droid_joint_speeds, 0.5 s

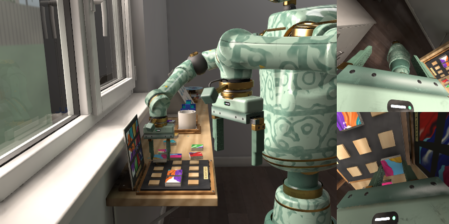R joints 83 23 -107 82 -121 79 -50, 491 -119 47, 0 0 -100, 100 -1 0, 49. L joints 102 107 -95 135 -127 112 -153, 259 437 240, 0 0 -100, 57 -82 0, 110. Torso joints 368. Base. Camera 329 1181 480, 9 -98 -20, -100 -9 -4

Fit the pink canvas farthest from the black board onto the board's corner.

[-0.04, -0.02, -0.01, -0.05, 0.00, -0.04, -0.03, 0.64, 0.00, 0.00, 0.00, 0.00, 0.00, 0.00, 0.00, 0.00, 0.000, 0.000, 0.000, 0.000]
